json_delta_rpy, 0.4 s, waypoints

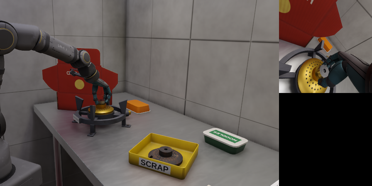R 495 -129 107, -1 0 -100, 92 -39 -1, 34, tips 6 14 104, 18 60 105, 3 61 106. Base. Camera -328 -651 386, 90 37 -24, 39 -92 3

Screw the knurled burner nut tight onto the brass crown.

{"arm": {"position": {"x": -0.1, "y": -1.2, "z": 2.5}, "rotation": {"roll": -0.1, "pitch": -0.7, "yaw": 19.3}, "grip": 0.53, "thumb": {"thumb_x": 6.2, "thumb_y": -2.1, "thumb_z": 1.0}, "index": {"index_x": 0.0, "index_y": 6.6, "index_z": 0.0}, "middle": {"middle_x": 1.0, "middle_y": 5.6, "middle_z": 0.0}}, "base": {"forward": 0.1, "left": 0.0, "turn_left": 0.0}}
